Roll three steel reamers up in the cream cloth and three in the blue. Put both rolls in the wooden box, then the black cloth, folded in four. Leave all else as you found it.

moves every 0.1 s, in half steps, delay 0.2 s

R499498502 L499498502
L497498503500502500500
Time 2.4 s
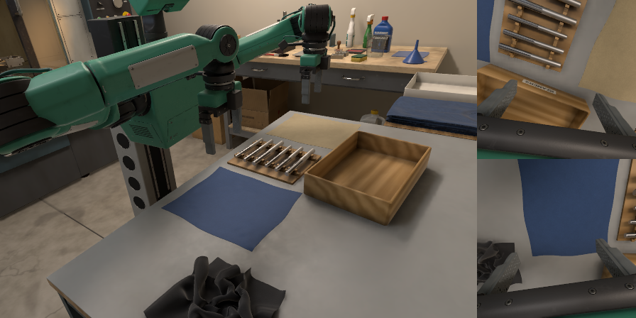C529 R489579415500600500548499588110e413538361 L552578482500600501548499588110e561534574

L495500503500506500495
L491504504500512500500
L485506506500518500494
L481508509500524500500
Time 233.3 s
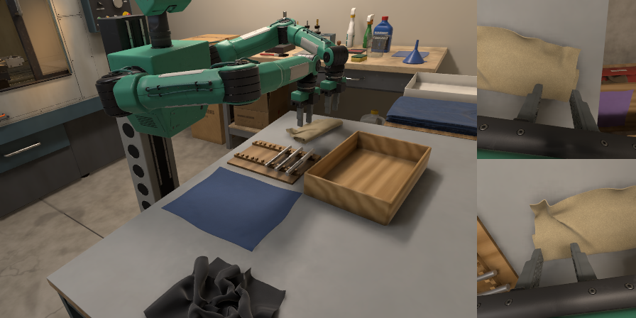C529 R555616526499600500576500565040e498554452 L587617553500600500576500565040e550545637

hold
hold
R498502499 L498502499
R498508499 L500506498
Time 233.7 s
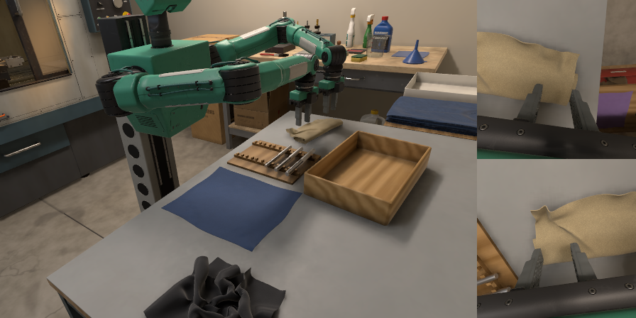C529 R555615526499600500576500565040e498554452 L586617553499600500576501565040e550545638

R499516496 L501514498
R501522494 L501520496
R501524494 L501524496
R499522496 L499522496
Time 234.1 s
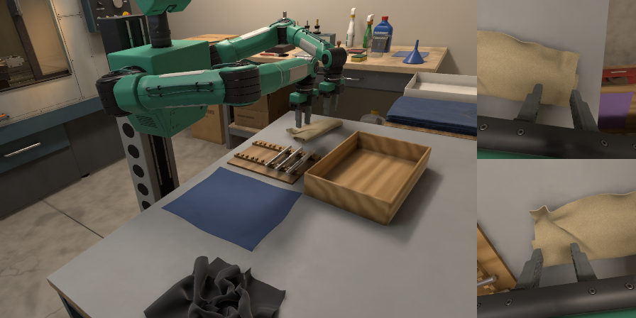C529 R555619526499600500576500565040e498556451 L587620553499600500576501565040e550546637

R498518499 L498518499
R498514500 L498514499
R498512500 L498514499
R498512499 L498512499
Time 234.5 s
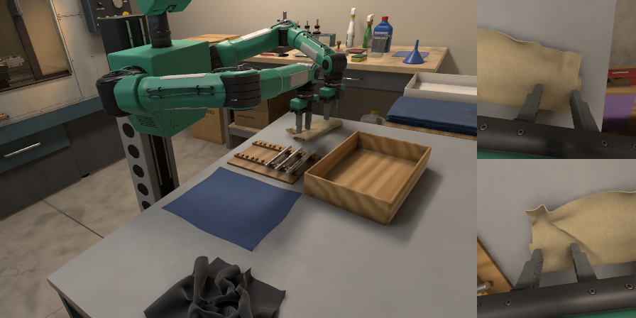C529 R555623525499600500576500565040e498559451 L587625553499600500576501565040e551548636

R498508499 L498508499
R498504499 L498502499
L498502500
hold
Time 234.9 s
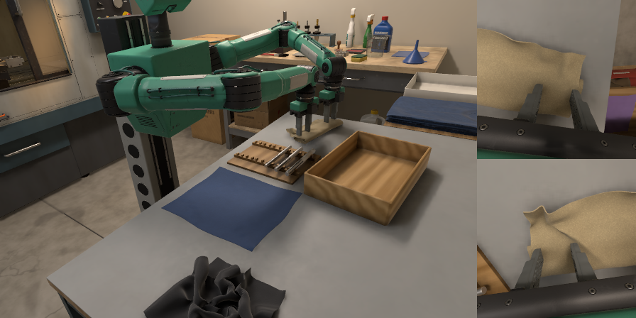C529 R555625525500600500576500565040e498560451 L587627552499600500576501565040e551549636

hold
R499504496 L500502498
R501504494 L501502496
R504504491 L506502490
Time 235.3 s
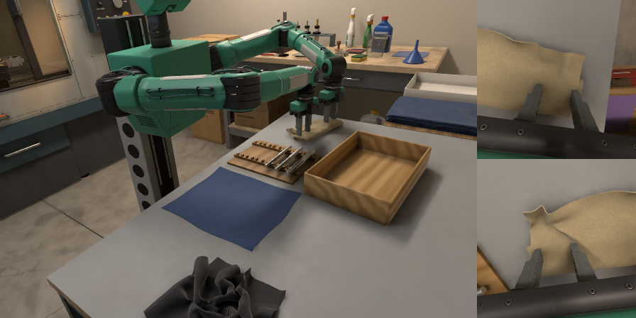C529 R555625525500600500576500565040e498560451 L587627552499600500576501565040e551549636

R507504488 L509502487
R510504483 L511502485e509494477
R510504483 L511502485
R510504483 L511502485
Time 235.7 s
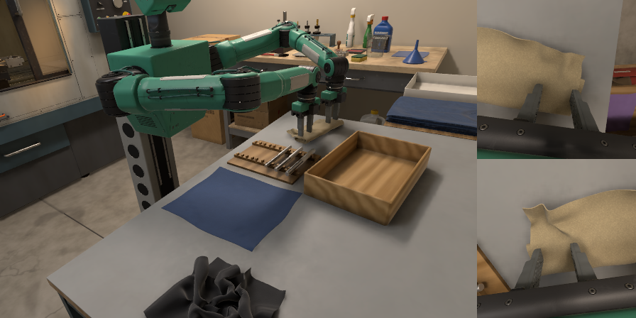C529 R557625523500600500576500565040e498560451 L589627550499600500576501565040e553549633

R510504483 L511502485
R510506481 L511502485
R510506481 L511502485
R510506483 L509502486
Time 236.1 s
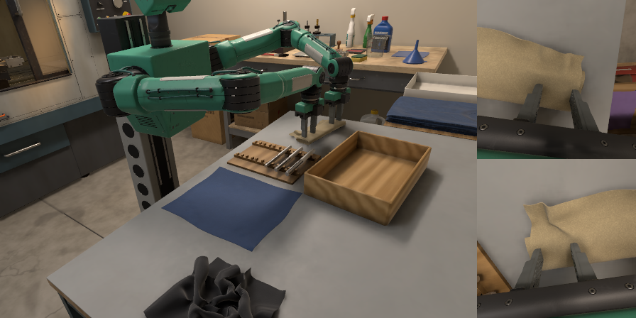C529 R560625519500600501576499565041e498560450 L592627546499600500576501565040e554548629

R508506484 L511502485
R508504482 L511502485
R510504481 L511500485
R508504484 L509500486
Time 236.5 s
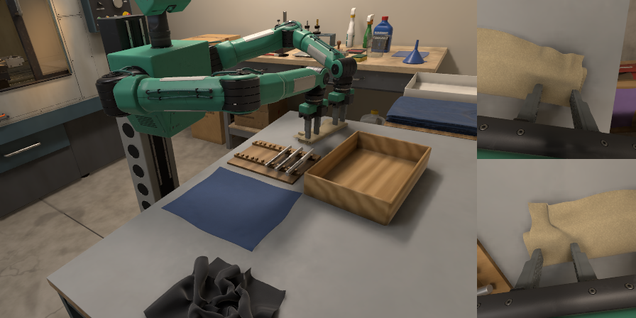C529 R563625516500600501576500565040e497561449 L595627543499600500576501565040e556548625

R507504486 L507500486
R505502486 L506500490
R502502489 L504500493
hold
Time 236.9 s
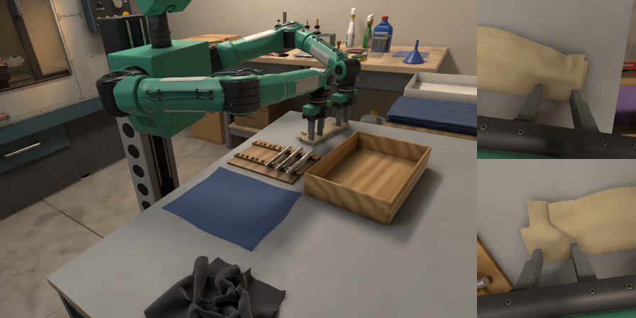C529 R565625514500600501576500565040e497561449 L597627541499600500576501565040e557549622

hold
R498502499
hold
hold
hold
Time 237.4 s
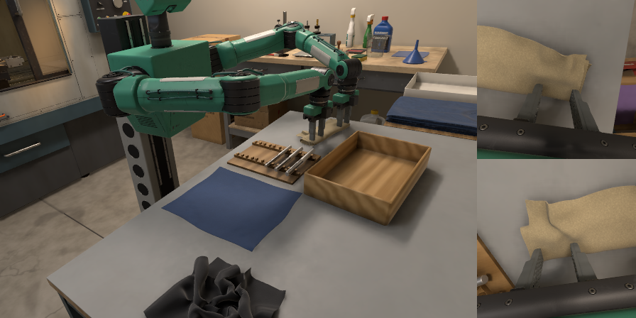C529 R565625514500600501576500565040e497561449 L597627541499600500576501565040e557549622

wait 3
R497498497 L498494500
R498494499 L498490500
R498486499 L498482499
R498476499 L498476499
R496470499 L496470501e498484499
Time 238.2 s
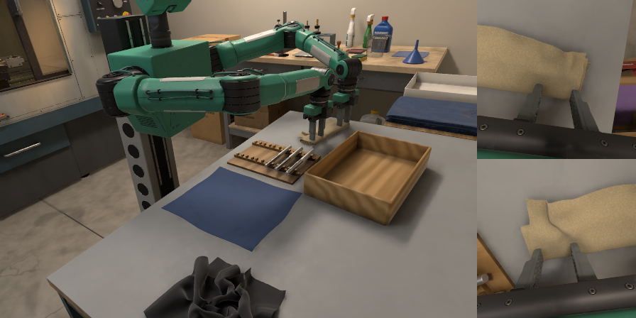C529 R565625513499600500576500565040e497560449 L597626541499600500576501565040e557548622

R495470503 L495468503
R492466508 L491466506
R488464511 L486466511
R485464514 L485464514
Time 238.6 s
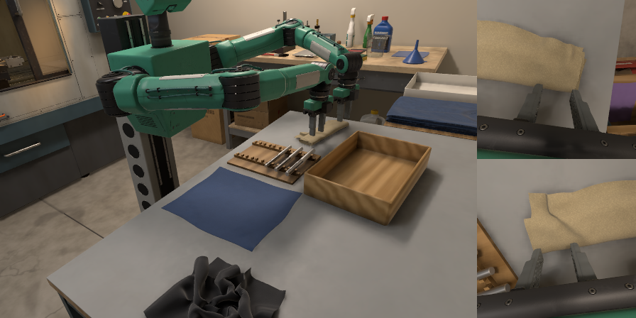C529 R565619514500600500576500565040e497557449 L597620541500600500576500565040e556545624

R483466514 L485466514
R488474511 L486474511
R493484506 L491482506
R495492503
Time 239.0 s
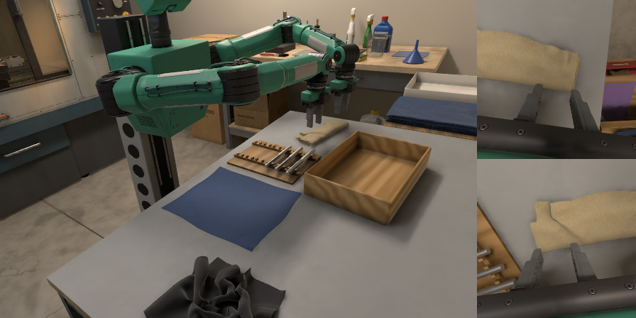C529 R562612517500600500576500565040e497553450 L594613544500600500576500566040e554543628

L496496501
hold
hold
R496502499 L498502499
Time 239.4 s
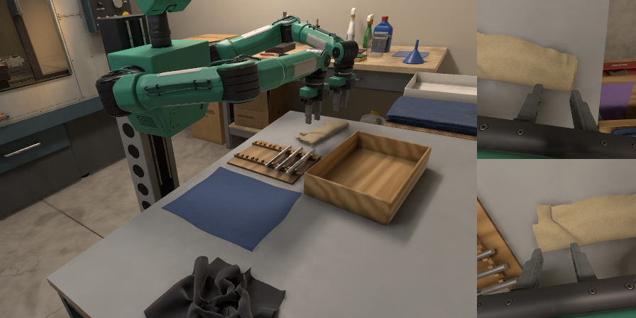C529 R562611518499600500576500565040e497553450 L594612545499600500576500565040e553543628

R496510499 L498510500
R496518501 L496518501
R495526503 L495526503
R493530506 L493530504e502508500
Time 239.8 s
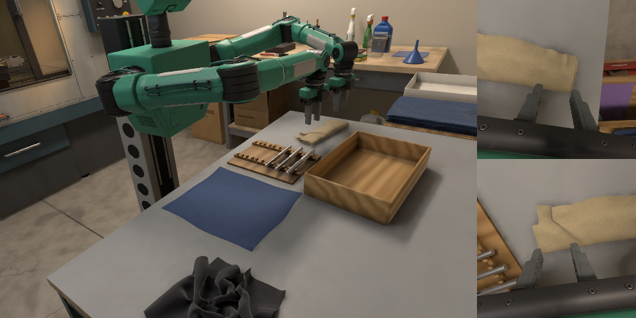C529 R562613518499600500576500565040e497554450 L593614545499600500576500565040e554544628

R493530504 L493530506
R494526501 L495526503
R496526501 L497524503
R496520501 L498520499
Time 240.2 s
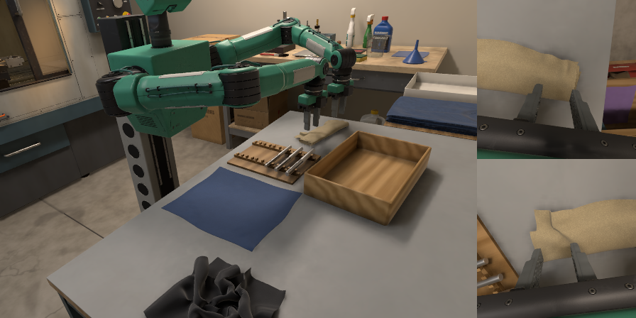C529 R561619519499600500576500565040e497557450 L593620546499600500576500565040e554546629

R496516501 L498516499
R498514499 L496514499
R498514499 L496512501
R498510499 L498508500
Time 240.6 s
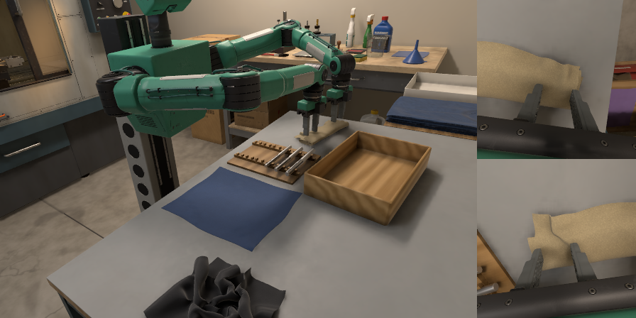C529 R561623519499600500576500565040e498560450 L592625546499600500576501565040e554548629

R498506500 L498504500
L498502499
hold
hold
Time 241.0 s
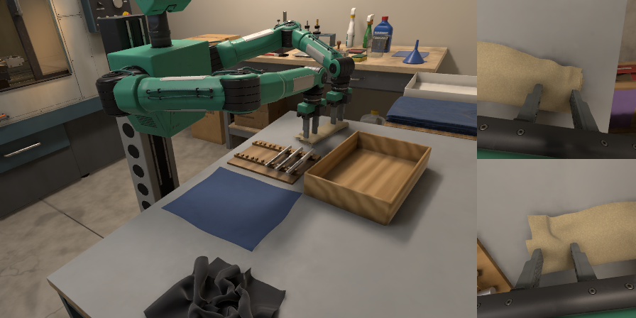C529 R561625519500600500576500565040e498560450 L592627546499600500576501565040e555548629

hold
R497504497 L500502498
R501504494 L503502495
R504504491 L506502490
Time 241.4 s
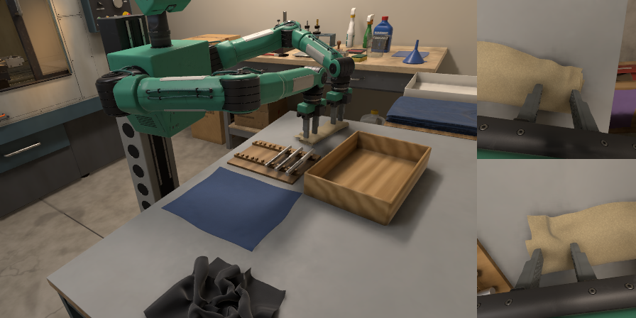C529 R561625519500600500576500565040e497560450 L592627546499600500576501565040e555549628

R507504486 L507502488
R508504484 L509502487
R508504484 L509502486
R510504483 L511502485
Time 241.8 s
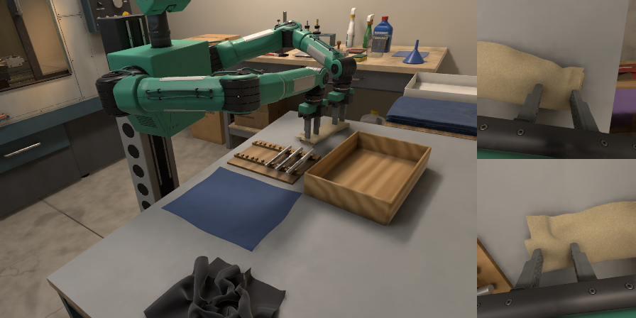C529 R563625517500600500576500565040e497561449 L594627544499600500576501566040e556549626

R510504483 L511502485e507494476
R510504481 L511502485e507496476
R510504481 L509500486
R510504481 L509500486
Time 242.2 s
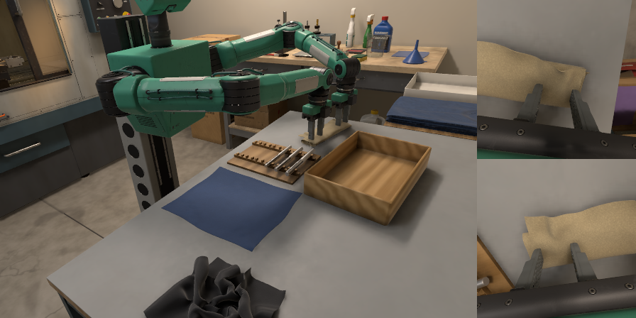C529 R565625514500600501576499565040e497561449 L597627541499600500576501565040e557548622

R508502484 L511500485
R508502484 L509498486
R508502484 L509498486
R508500484 L509498486
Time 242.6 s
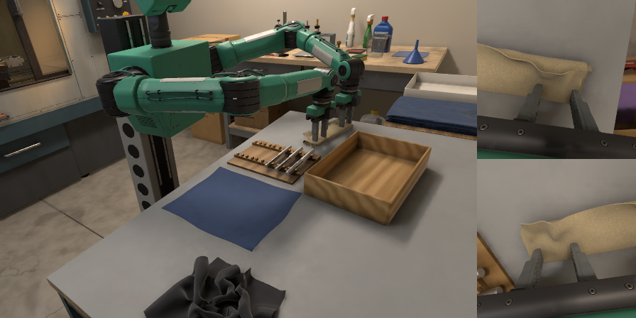C529 R568625510500600501576500565040e497562449 L600627538499600500576501566040e558548618

R508500484 L509498486
R507500486 L505498488
R502500491 L503498493
R499500496
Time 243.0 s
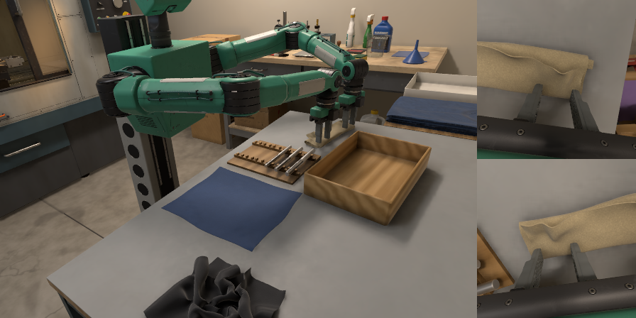C529 R571625507500600501576500565040e497562449 L602627535499600500576500565040e559549615

hold
hold
hold
hold
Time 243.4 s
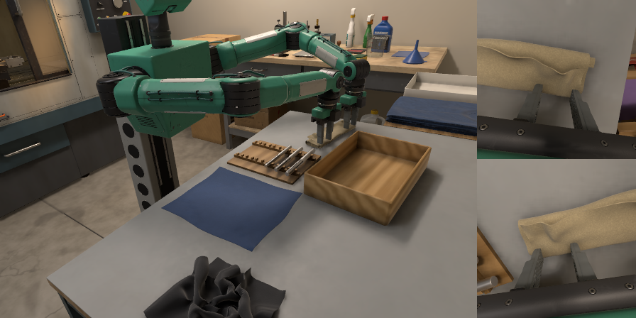C529 R571626507500600500576500565040e497562449 L602627535499600500576500565040e559549615

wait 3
R498494500 L498494499
R496490501 L498488499
R496482501 L498482499
R496476501 L498476500
R495472503 L496470501
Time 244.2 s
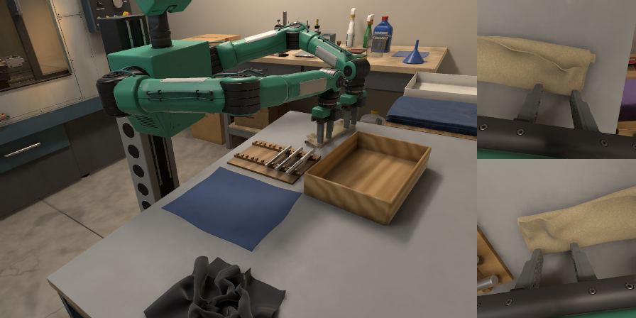C529 R571625507499600500576500565040e497561449 L602626535499600500576500565040e559548615

R491468506 L495466503
R488462509 L490464509e495482505
R486458511 L487458513
R485456516 L485454514
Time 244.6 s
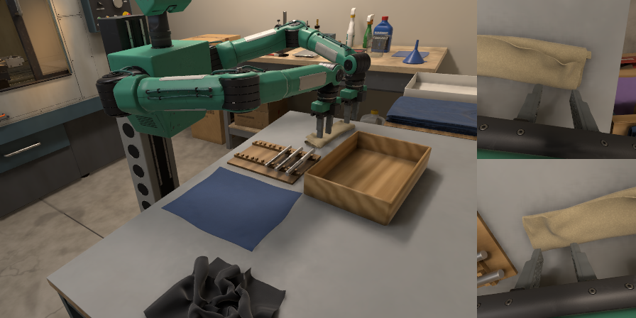C529 R570617508500600500576500565040e497557449 L602619536499600500576501565040e558545617

R485458516 L483458514
R486466511 L486468511
R491480506 L492480508
R494490501 L496488501
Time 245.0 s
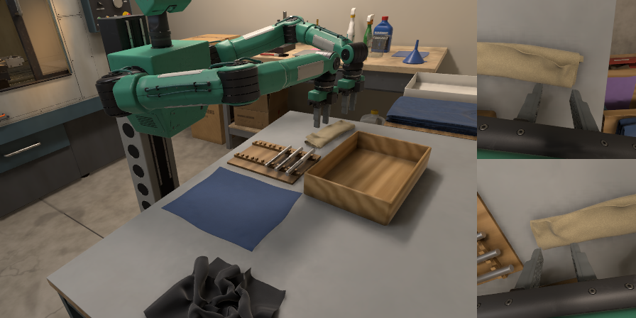C529 R567610511500600500576500565040e497553449 L599611539500600500576500565040e556542621

L496494499
hold
R498498500
R498498500500502500500
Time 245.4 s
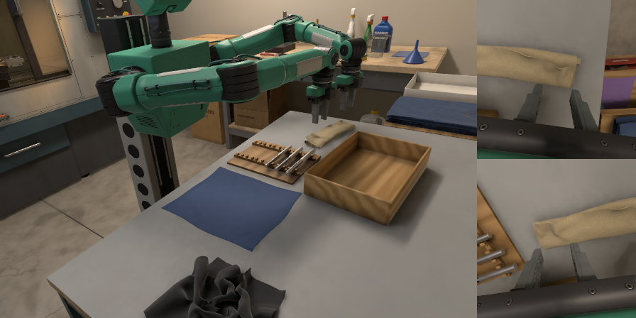C529 R567608512499600500576500565040e496552449 L598610539500600500576500565040e556542621

R493498496500504500500
R487496491500508500500
R481494482500514498500
R474492477500522498500
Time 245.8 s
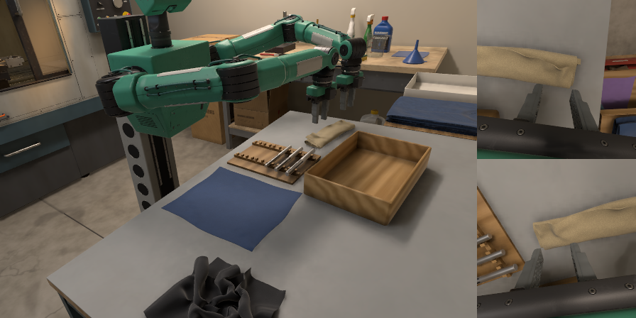C529 R566608511499600500577501564040e496552448 L598610539499600500576500565040e555542621

R466492469500528500500
R464492468500530500500
R463492466500532500500
R463492466500532500500
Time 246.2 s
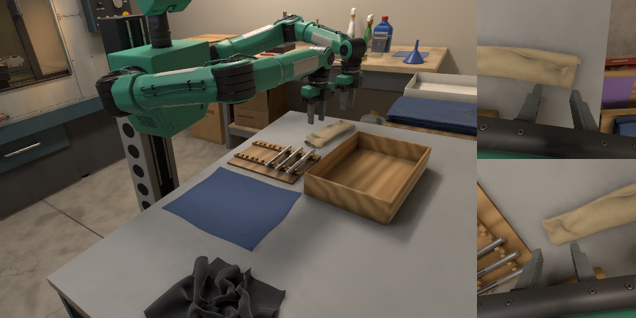C529 R560607505500600500588500547040e492550440 L598610539499600500576500565040e556542621

R461490464500534500500e475488457 L498498500
R461490466500534500500e476486460
R464492468500532500500e477492464
R464496468500532502500e478496468
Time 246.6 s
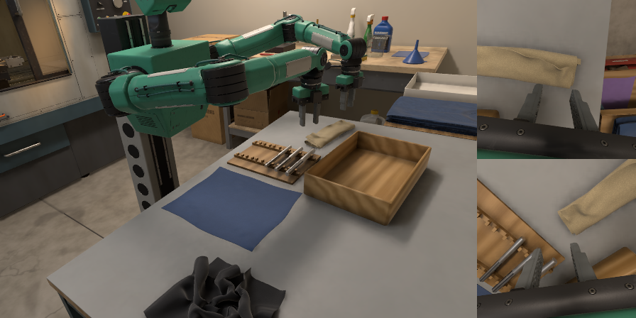C529 R553605498500600500597500526040e487547430 L599609539499600500576500565040e556541621

R466498469500532502500
R467500473500532500497
R468502477500532500500
R468502477500532500500
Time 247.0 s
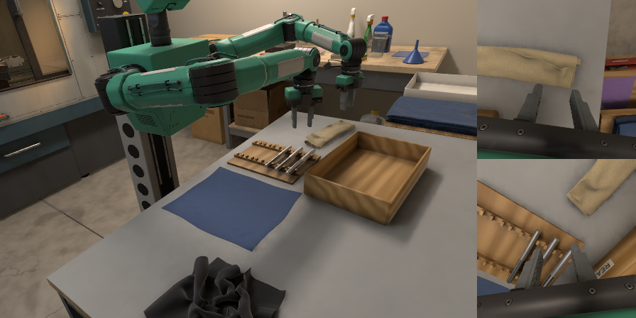C529 R545605491500600500600500499037e481546423 L598610539499600500576500565040e556541621

R466504477500534500500
R468504477500534500500
R468504477500532500500
R468504477500532500497
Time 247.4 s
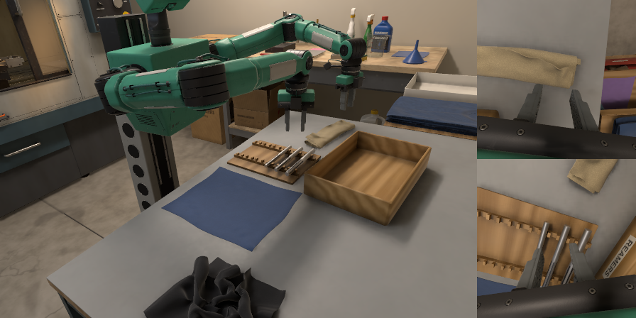C529 R539606486500600500597500474037e476545417 L598610539499600500576500565040e556541621

R468504477500532500500
R468502477500532500500
R470502478500530500500
R475502483500526500500
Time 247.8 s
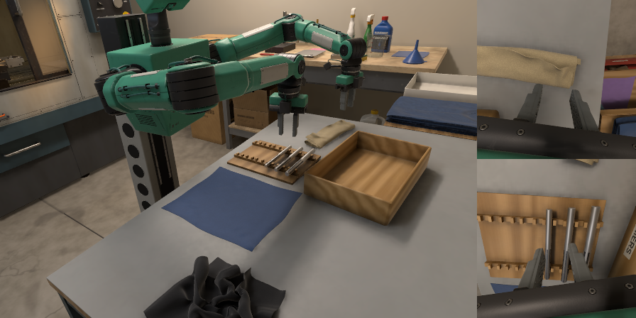C529 R533607482500600500589500454034e470545411 L598610539499600500576500565040e556541621

R483502488500516500500
R488500493500510500500
R493500496
hold
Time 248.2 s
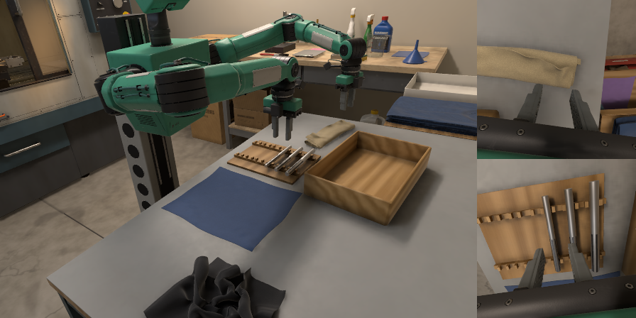C529 R529608478500600500580500441034e467545408 L598610539499600500576500565040e556541621

hold
hold
R496504501
R494514501
R490528500e502510500
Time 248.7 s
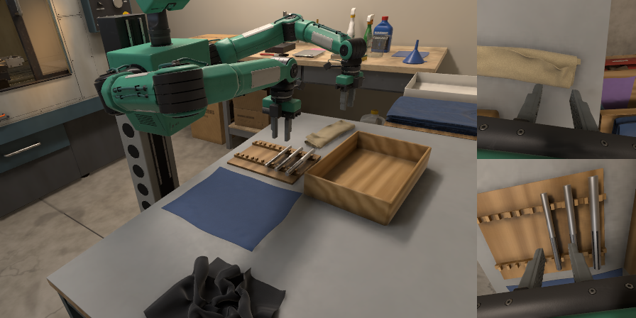C529 R529608478500600500580500440034e467545408 L598610539499600500576500565040e556541621

R488538501
R488542501
R488544501
R492540502
